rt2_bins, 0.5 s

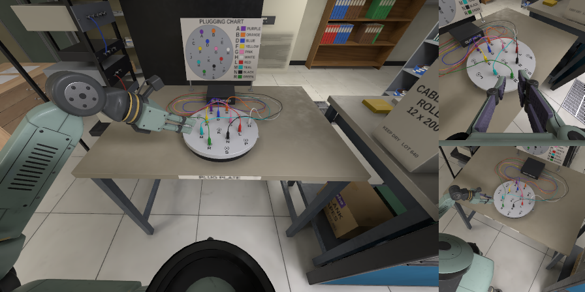R 627 45 1014, 44 -62 -64, -82 -58 0, 24. Base. Camera 236 -10 1302, 70 -9 -71, -12 -99 0

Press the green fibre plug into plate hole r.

0 126 131 136 131 131 128 204 128 128 128
